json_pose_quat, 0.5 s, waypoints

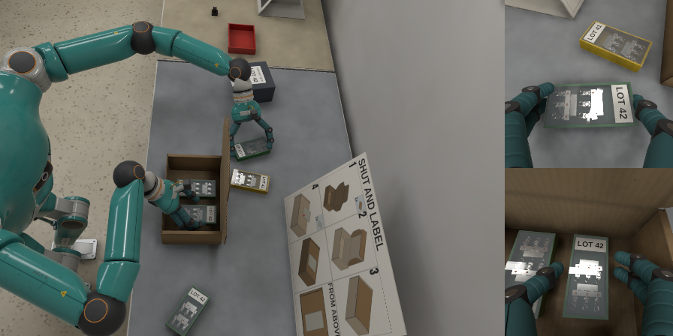R 560 -100 36, 66 -2 -75, 10 -99 12, 65, tips 0 -42 145, 12 40 146, -12 41 147. L 723 124 27, 24 -62 -75, -96 -29 -6, 101, tips 0 62 146, 12 -52 147, -12 -59 147. Base. Camera 559 -571 1045, 13 52 -85, 99 -4 13
{"right": {"position": [0.560, -0.100, 0.036], "rotation": [0.037, 0.932, 0.070, 0.354], "gripper": 0.065, "thumb": [0.000, -0.042, 0.145], "index": [0.012, 0.040, 0.146], "middle": [-0.012, 0.041, 0.147]}, "left": {"position": [0.723, 0.124, 0.027], "rotation": [0.189, 0.744, -0.565, 0.303], "gripper": 0.101, "thumb": [0.000, 0.062, 0.146], "index": [0.012, -0.052, 0.147], "middle": [-0.012, -0.059, 0.147]}, "base": [0.000, 0.000, 0.000]}

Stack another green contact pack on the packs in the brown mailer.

{"right": {"position": [0.553, -0.103, 0.093], "rotation": [0.038, 0.932, 0.066, 0.354], "gripper": 0.070, "thumb": [0.000, -0.046, 0.145], "index": [0.012, 0.044, 0.146], "middle": [-0.012, 0.045, 0.147]}, "left": {"position": [0.679, 0.149, 0.079], "rotation": [0.170, 0.774, -0.522, 0.314], "gripper": 0.086, "thumb": [0.000, 0.043, 0.147], "index": [0.012, -0.036, 0.147], "middle": [-0.012, -0.041, 0.148]}}
